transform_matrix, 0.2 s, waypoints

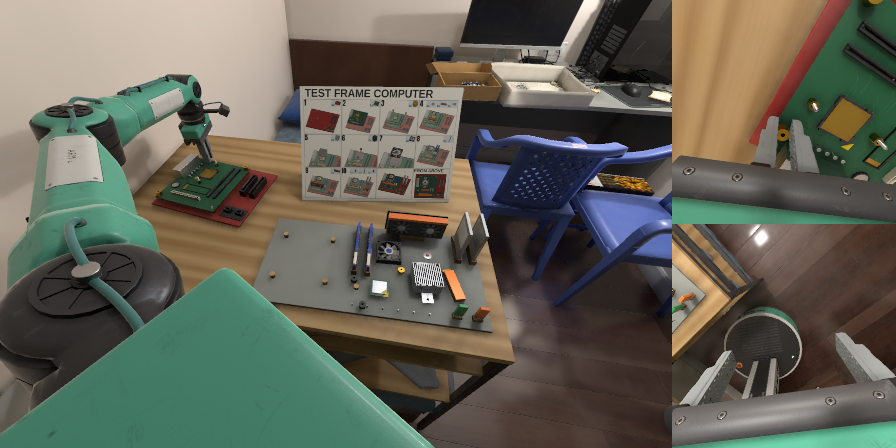R 441 -235 284, 0 0 -100, 0 -100 0, 110. L 455 867 44, 0 0 -100, -76 -66 0, 13. Base. Head 40 47. Camera 115 53 577, 52 44 -73, 64 -77 0
right matrix: 1.000 0.000 -0.002 0.441 0.000 -1.000 0.000 -0.235 -0.002 0.000 -1.000 0.284; gripper: 0.110
left matrix: 0.656 -0.755 -0.002 0.455 -0.755 -0.656 -0.001 0.867 0.000 0.002 -1.000 0.044; gripper: 0.013
base: 0.000 0.000 0.000
head: 0.697 0.822

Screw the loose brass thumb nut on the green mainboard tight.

right matrix: 1.000 0.000 -0.001 0.441 0.000 -1.000 0.000 -0.235 -0.001 0.000 -1.000 0.284
left matrix: 0.262 -0.965 -0.003 0.453 -0.965 -0.262 0.001 0.866 -0.002 0.003 -1.000 0.045; gripper: 0.009
